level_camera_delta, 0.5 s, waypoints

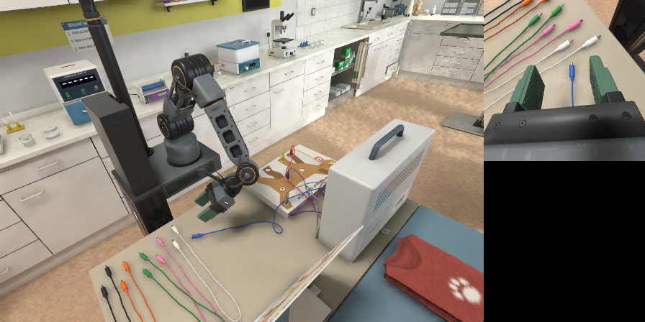R -173 571 547, -81 54 -24, -28 0 96, 60. Base. Camera 699, -5 58 81, 100 8 0

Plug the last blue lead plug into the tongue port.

R469535493499517501500 B500500500
